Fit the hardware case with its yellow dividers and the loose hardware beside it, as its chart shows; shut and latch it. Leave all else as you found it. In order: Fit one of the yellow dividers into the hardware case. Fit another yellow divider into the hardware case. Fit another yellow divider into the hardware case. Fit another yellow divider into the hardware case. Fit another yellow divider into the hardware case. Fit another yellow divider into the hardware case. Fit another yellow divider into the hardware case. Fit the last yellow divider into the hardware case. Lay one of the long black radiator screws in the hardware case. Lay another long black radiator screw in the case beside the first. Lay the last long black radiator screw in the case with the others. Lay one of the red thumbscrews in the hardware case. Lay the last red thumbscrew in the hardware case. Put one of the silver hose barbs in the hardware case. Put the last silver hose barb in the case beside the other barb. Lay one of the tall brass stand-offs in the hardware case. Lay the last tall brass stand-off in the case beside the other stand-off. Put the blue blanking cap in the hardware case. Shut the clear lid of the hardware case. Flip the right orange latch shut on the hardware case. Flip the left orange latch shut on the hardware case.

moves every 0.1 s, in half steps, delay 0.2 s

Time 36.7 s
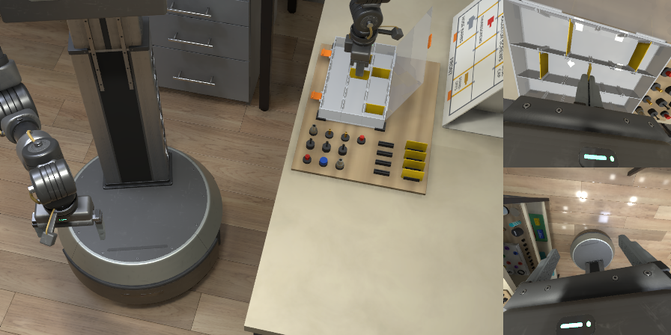C555 R406850449500600500400500492110e368819513 L574873588505600499478500402001e569741578

L500526500
L499516501
hold
hold
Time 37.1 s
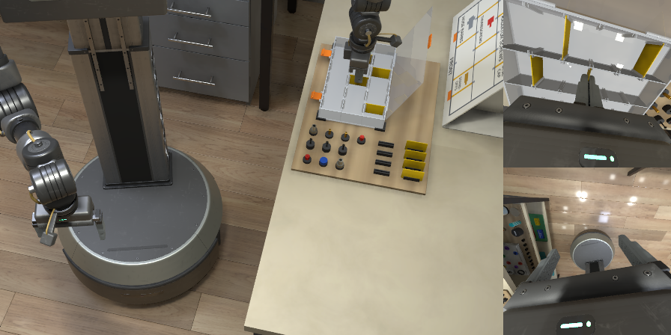C555 R406850449500600500400500492110e368819513 L574878588505600499478500402001e568747577

hold
hold
L500502500500500500511
hold
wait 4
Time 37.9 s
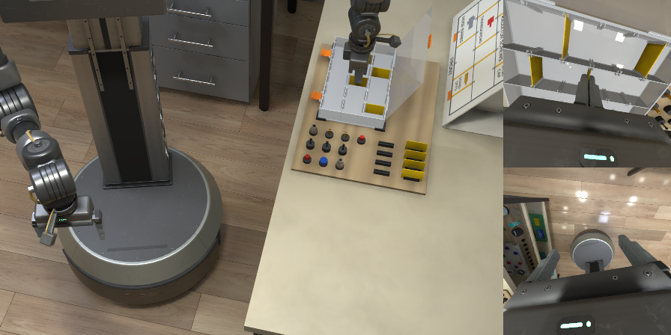C555 R406850449500600500400500492110e368819513 L573878589505600499478500402001e568747577

L500500500
hold
L500490500
L500478500
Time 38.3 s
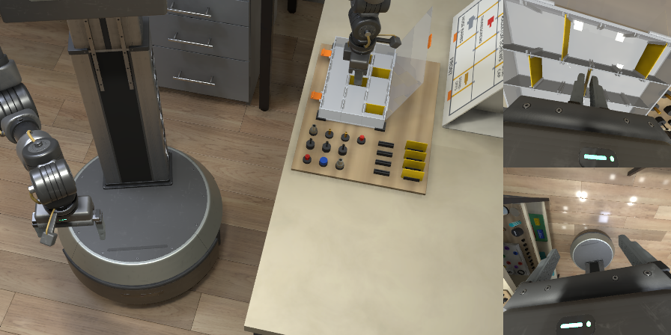C555 R406850449500600500400500492110e368819513 L574879589505600499478500402012e568747577

L500466497
L498456490
L498456470
L498464442
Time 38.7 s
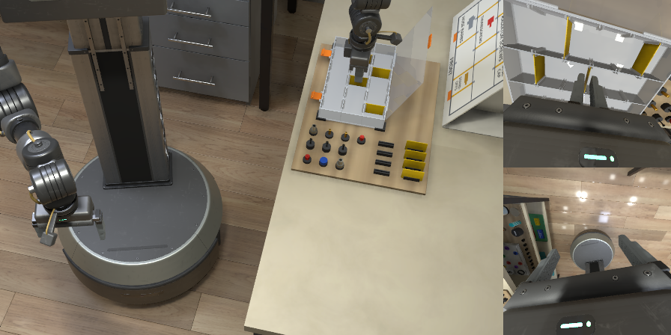C555 R406850449500600500400500492110e368819513 L574875588505600499478500402012e569743578

L497478414499500501503
L497490397
L498496390
L498500387
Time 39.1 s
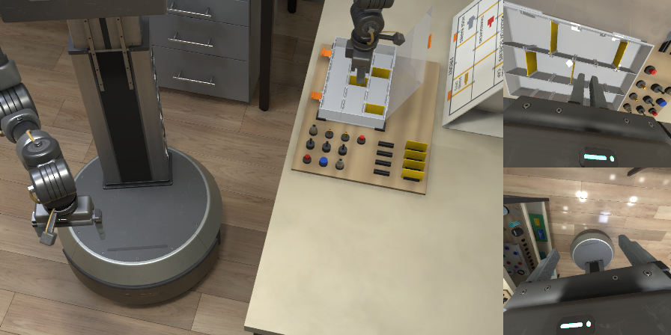C555 R406850449500600500400500492110e368819513 L573867576505600498478499402012e569735579

L503500388
L508500388
L521498389
L534500396
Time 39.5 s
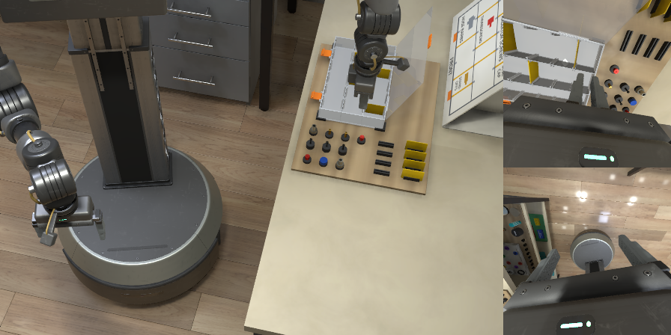C555 R406850449500600500400500492110e368819513 L573867556505600498478499402015e569738576

L548500402
L562500410
L572500414
L577502418501500499500
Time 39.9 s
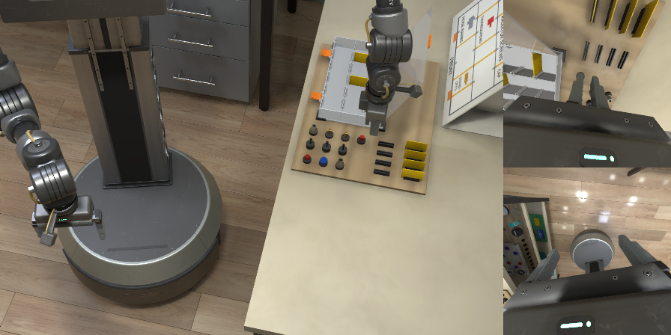C555 R406850449500600500400500492110e368819513 L581867533505600498478499402015e569748568

L570506428
L561512440e482548427
L546518456
L529520470
